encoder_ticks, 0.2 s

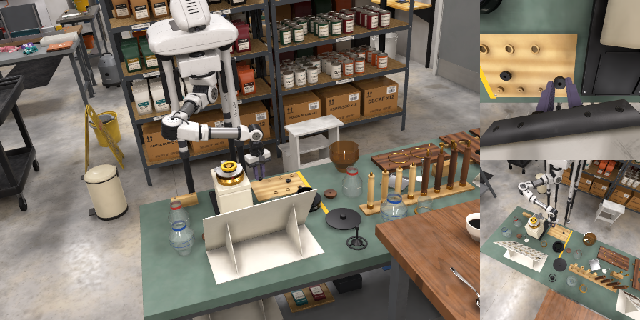R joints 38 88 -105 123 -99 79 -107, 603 151 84, -1 0 -100, 23 -97 0, 22. Torso joints 683. Base. Camera 2274 -205 1117, -87 14 -48, 23 97 -12
2485,3052,858,3447,920,2945,825,22,683,0,0,2048

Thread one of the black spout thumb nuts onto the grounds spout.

2526,3096,924,3468,995,2976,731,0,682,0,0,2048
